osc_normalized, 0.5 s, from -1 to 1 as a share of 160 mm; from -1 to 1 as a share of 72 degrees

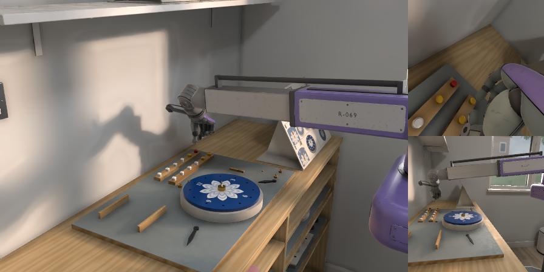R 837 -226 97, -2 1 -100, 20 -98 -1, 4, tips 18 31 104, 18 63 104, 6 37 87, -9 31 78, -19 32 70. Base. Camera 25 978 650, 52 -79 -34, -83 -55 1

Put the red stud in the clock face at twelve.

[0.261, -0.278, -0.190, -0.003, 0.000, 0.456, 0.91, 0.000, 0.000, 0.000, 0.003, 0.001, -0.006, 0.000, 0.000, 0.000, 0.007, 0.000, -0.004, 0.000, 0.000, 0.000, 0.000, 0.000, 0.000]
